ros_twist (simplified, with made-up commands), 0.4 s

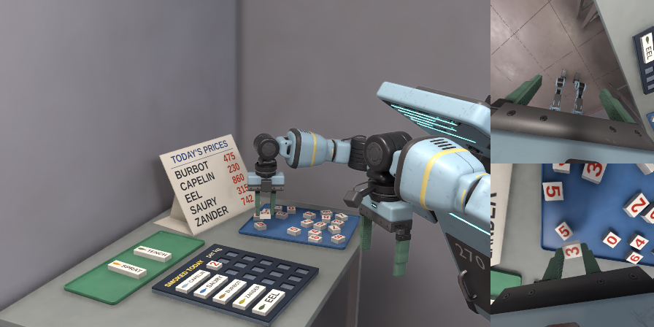R 382 -661 74, 0 0 -100, -95 30 0, 33. L 428 62 249, 0 0 -100, 0 -100 0, 110. Base. Camera 1025 956 741, -32 -90 -28, -94 33 0

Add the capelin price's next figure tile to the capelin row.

right_twist: {linear: {x: 0.195, y: 0.178, z: -0.001}, angular: {x: 0.00, y: 0.00, z: -0.53}}
right_gripper: {position: 0.027}
left_twist: {linear: {x: 0.000, y: 0.000, z: 0.000}, angular: {x: 0.00, y: 0.00, z: 0.00}}
left_gripper: {position: 0.110}
cmd_vel: {linear: {x: 0.000, y: 0.000}, angular: {z: 0.000}}
